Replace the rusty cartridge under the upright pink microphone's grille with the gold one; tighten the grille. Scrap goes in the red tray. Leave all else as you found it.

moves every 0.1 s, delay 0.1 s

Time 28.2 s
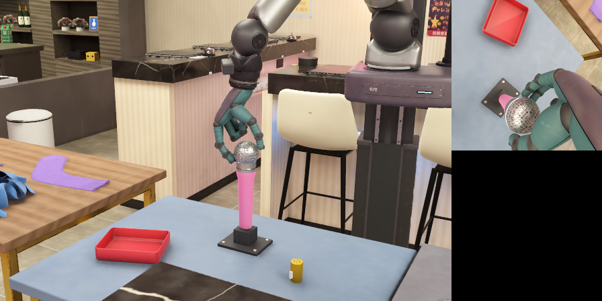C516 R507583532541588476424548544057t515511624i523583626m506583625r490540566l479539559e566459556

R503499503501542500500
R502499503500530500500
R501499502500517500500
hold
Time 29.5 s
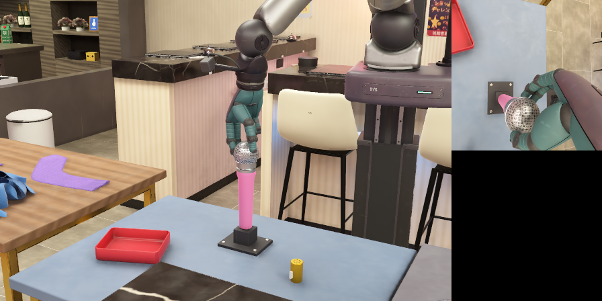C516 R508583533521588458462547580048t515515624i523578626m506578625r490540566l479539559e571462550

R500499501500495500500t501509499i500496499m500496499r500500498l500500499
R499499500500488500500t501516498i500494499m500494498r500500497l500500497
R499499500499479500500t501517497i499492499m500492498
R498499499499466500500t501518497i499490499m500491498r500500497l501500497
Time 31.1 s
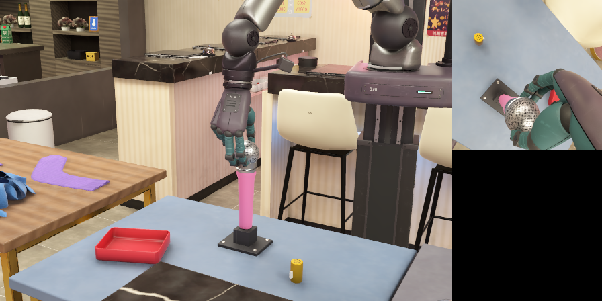C516 R508583531515588545471548417045t515517624i524577626m506577625r490542556l478541551e548461576

R508499502499429500500e477513526
R507499503500429500500
R506499504500429500500
R506499505500429500500
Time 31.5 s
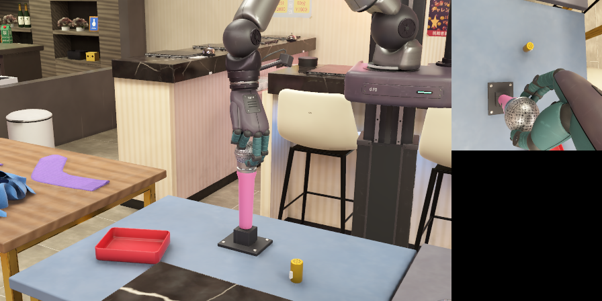C516 R509583531476588541544548424045t515517624i524577626m506577625r490543556l478542551e541464584

R505499506500429499500
R504499507500429499500
R502499507500429499500
R501499507500429500500
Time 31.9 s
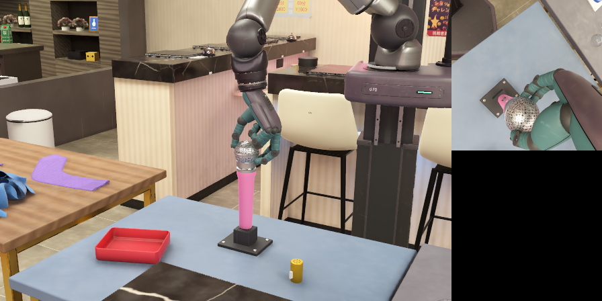C516 R509583532454588509586547483045t515517624i524577626m506577625r490543556l478542551e536468590

R500499507500430500500
R499499506500436500500e492508514
R499499505500444500500e493508513
R499499504500455500500
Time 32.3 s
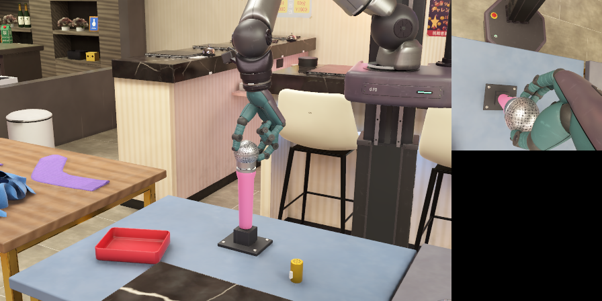C516 R509583532462588472572547551045t515517624i524577626m506577625r490543556l478542551e533471595

R499498503501466500500
R500497501501479500500
R500495501
R501493501
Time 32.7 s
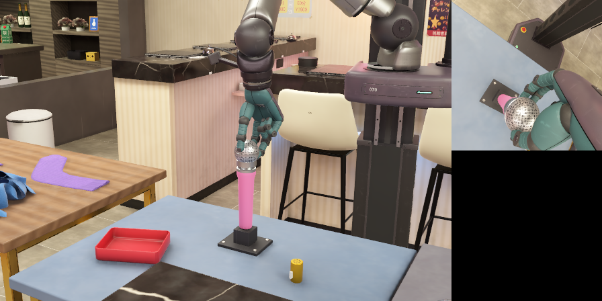C516 R509582533475588460547547575045t515517624i524577626m506577625r490543556l478542551e532472598

R501491501
R501491501
R501492501
hold
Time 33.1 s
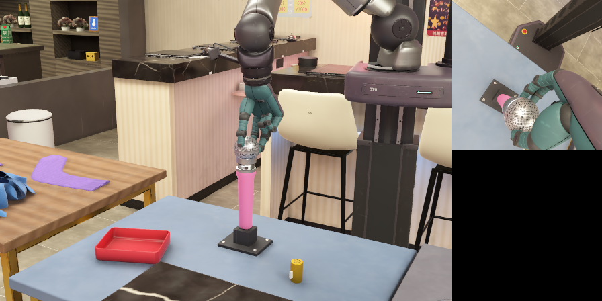C516 R509580533475588460547547575045t515517624i524577626m506577625r490543556l478542551e533471599

hold
hold
R501487500
R503474500500502500500
R514461496499509500500
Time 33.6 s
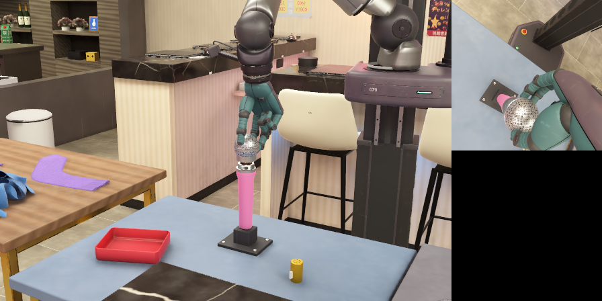C516 R509578533475589460547547575045t515517624i524577626m506577625r490543556l478542551e534470599

R528460491500517500500
R545473484500526500500
R554492479500532500500
R556521478500539500500
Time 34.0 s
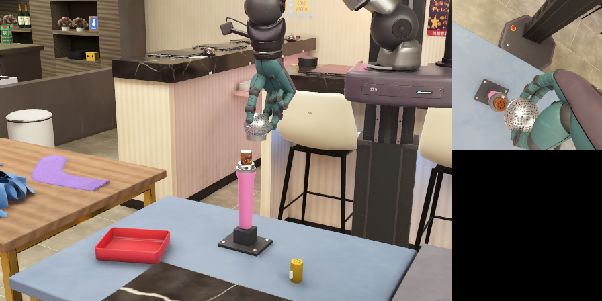C516 R516566530469588465559547566045t515517624i524577626m506577625r490543556l478542551e541462599

R550544480500544500500e498509462
R541563484500548500500e490521457
R531572487499550500500e488528454
R521577490499550500500e489533452
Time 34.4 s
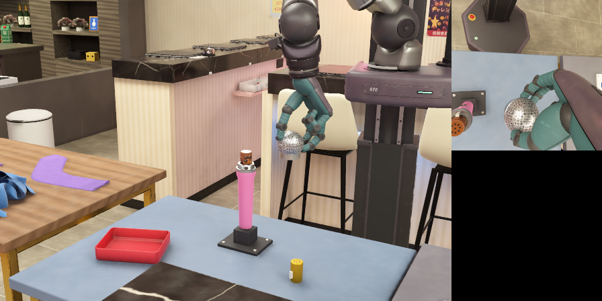C516 R533578523456588485583547530045t515517624i524577626m506577625r490543556l478542551e542463586

R515579493499549500500
R509579495499545500500
R506577497499540500500
R502567498499531500500
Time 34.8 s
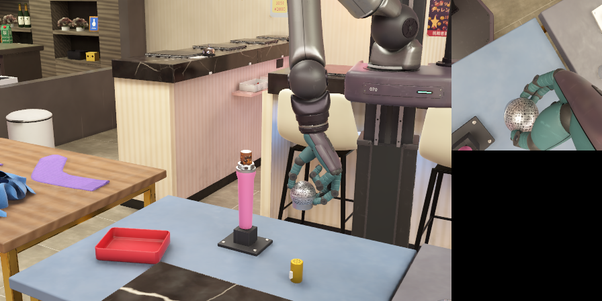C516 R539605521454588512586547479045t515517624i524577626m506577625r490543556l478542551e538475569

R501555499500521500500
R500539500500511500500
R500527501
R500514501
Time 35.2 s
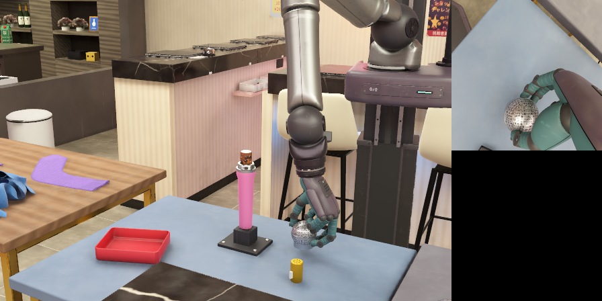C516 R540626520460588525575547454045t515517624i524577626m506577625r490543556l478542551e536489558

hold
hold
hold
Rt501509499i499495499m500496499
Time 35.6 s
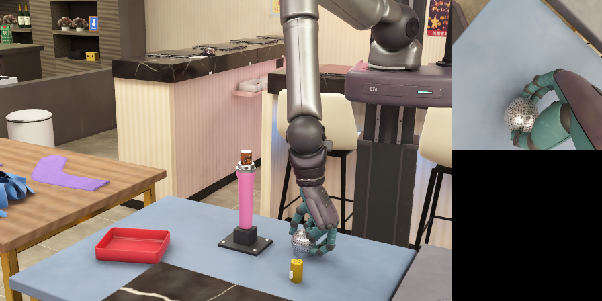C516 R540629520460588525575547453045t515517624i524577626m506576625r490543556l478542551e536492557

R500499501t500501500i500500501m500499500
Rt500498500i500502500m500502500
R501497501t500496500i500504500m500504500
R503488500t500492500i500509499m500509500r500499502l500499501
R506475498499501500500r500500504l501498505
R509457495498503499500t500496500i500504500m500505500r500499504l500499504
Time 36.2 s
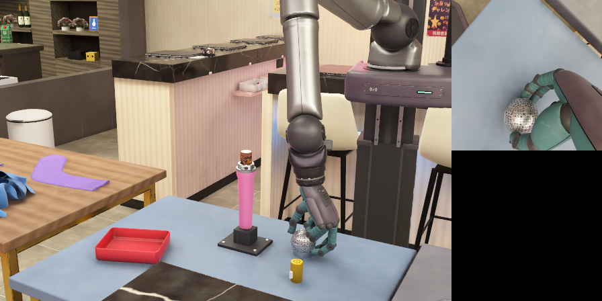C516 R540628520460588525575547454054t515512624i524582626m506581625r490543556l478541551e536491557

R510443494497507497500m500501500r500497504l501498504
R508432494496513494500r500497504l500499504
R503426496494520491500r500499504l501499504
R495423499491525489500r500501503
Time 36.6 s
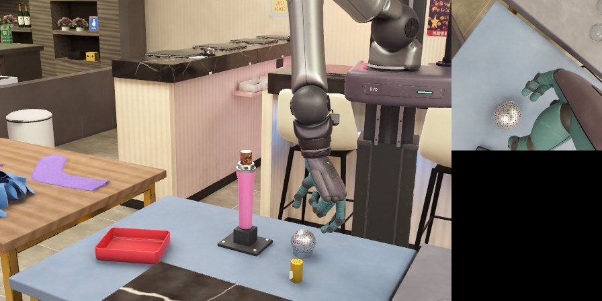C516 R543611518464590525573543447063t515508624i524586626m506586625r490540562l479539556e539478565

R486423504489528489500r500500502
R473428510487529489500r500500502
R460436516486530490500i499500500l500500501
R446449522486529491500
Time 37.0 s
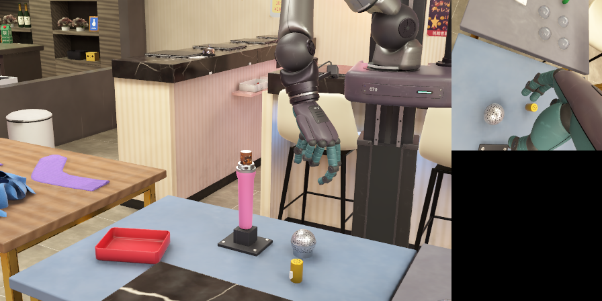C516 R540585518483596522556527422063t515508624i524586626m506586625r490540565l479539559e541464587

R437463527486528493500
R435481528487525495500
R440495527489521496500
R455507521492515498500
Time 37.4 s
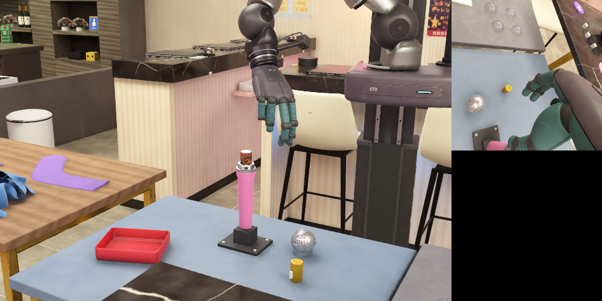C516 R521570526497600508529509405063t515508624i523586626m506586625r490540566l479539560e541462610

R471512514495510499500
R486511507497505500500
hold
hold
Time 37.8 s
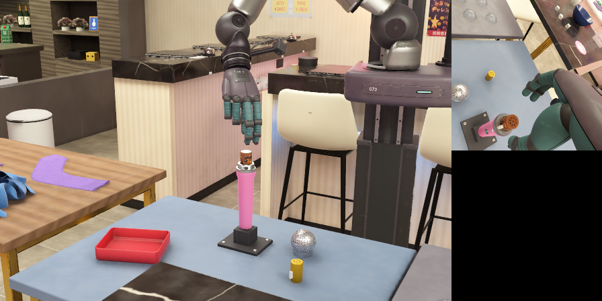C516 R509574532500600500514500401063t515508624i523586626m506586625r490540566l479539560e537468618

hold
hold
R501503500t500512500i500489500m501488500
R501508500
R501515500t500511500i500489500m500488500
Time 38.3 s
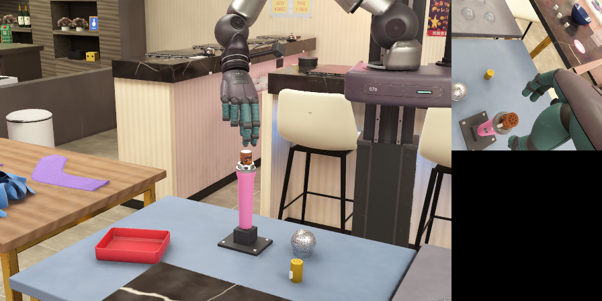C516 R508574532500600500514500401058t515510625i523583626m506583626r490540566l479539560e536468618

R501519501t500510500i500487500m500487500
R501521501t500509500i500487500m500487500
R501519501t500510500i500493500m500494500
R502515500t500504499i500498499m500498499
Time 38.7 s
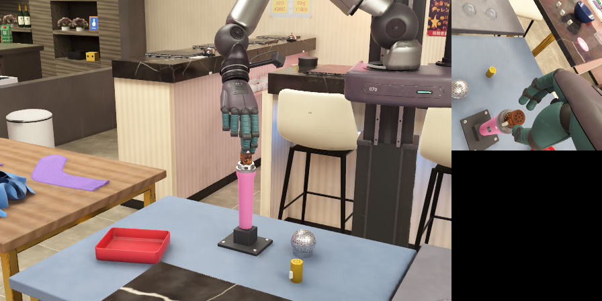C516 R508580532500600500514500401026t515524625i523566626m507565626r490540566l479539560e533472618

R501509500t501505498i500495498m500496498r500500499l500501499
R501505500t501512496i499490497m499491496r500500497l501500498
Rt502520494i498488497m499488496l501500497
Rt502521493r500500497l501500497
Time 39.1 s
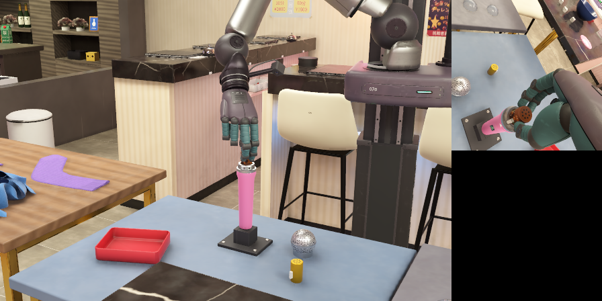C516 R508584532500600500514500401018t515528624i524562625m506561624r490541565l479539559e531475617

Rm500492497r500500497
Rt503521493r500500497l501500497
Rr500500497
hold
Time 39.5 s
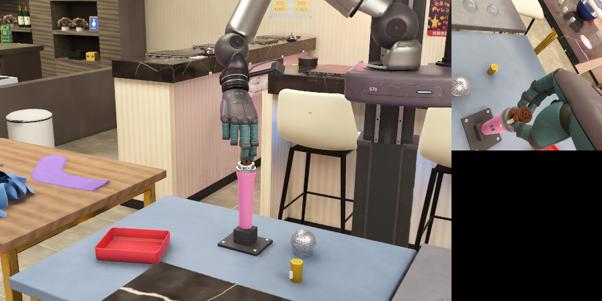C516 R508584532500600500514500401016t515529624i523561625m506560625r490540561l479539556e531475617

Rm499491496r500501497l500500498
hold
hold
Ri499489496r499501498l500501499
R502499501
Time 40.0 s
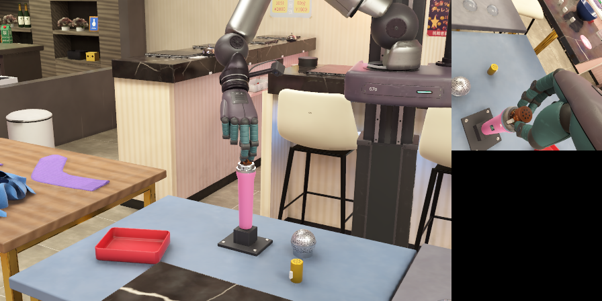C516 R508584532500600500514500401016t515529624i523561625m505560624r490541558l479539553e531475617

R502491501
R501481501500501500500r500502499l500501499
R495472499500505500500
R487470498502511500500
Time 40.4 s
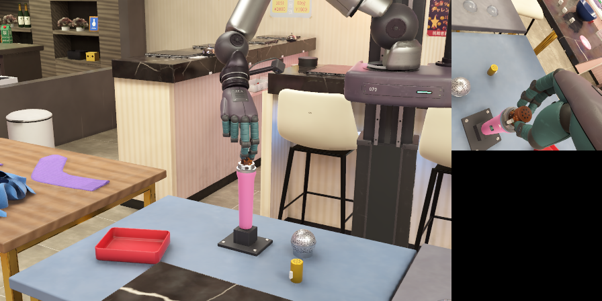C516 R508582532500600500514500401016t515529624i524561625m505560624r490542556l479540552e533473618

R470479496506521500500
R453491493511530499500
R441506490517538497500
R436515488522542495500
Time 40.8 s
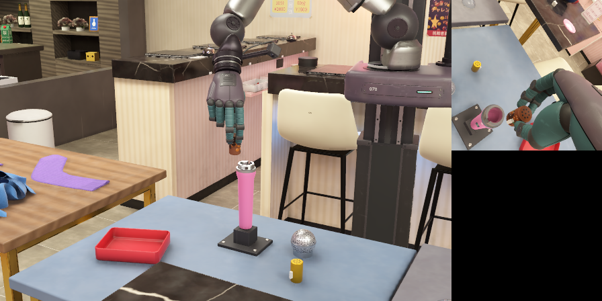C516 R499575531501600506493506400016t515529623i524561625m505560624r490543556l478541551e537466610

R434523488522548493500
R432529490519553492500
R434537493509557497500
R438543495499558506500
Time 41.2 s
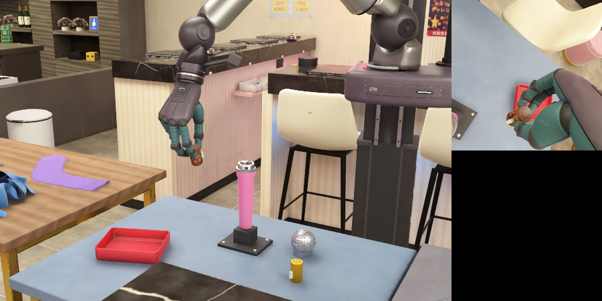C516 R477582528520595524445531423016t515529623i524561625m505560624r490543556l478541551e537471580

R445549497493557517500
R451554498491554524500
R460557498494548525500
R469557498497541521500
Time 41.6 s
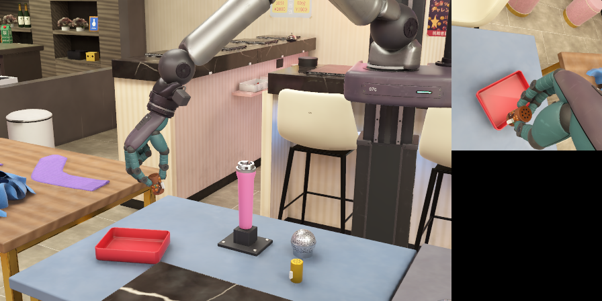C516 R456598526519598506405520475016t515530623i524561625m505560624r490543556l478541551e537487559

R480549497499531515500
R490539499500522508500
R497525500501512504500t501520494m501492497l500501500
hold
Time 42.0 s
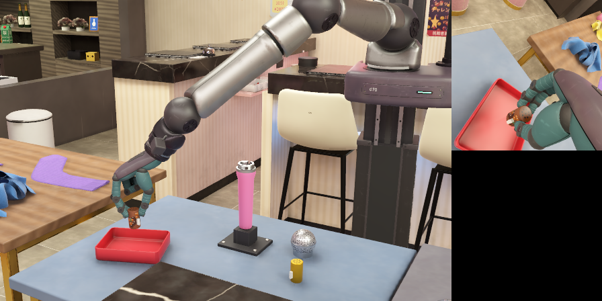C516 R447616525501600499401501516016t515530623i524561625m505560624r490543556l478541551e544512540

R501504501501502501500
hold
hold
R501510502
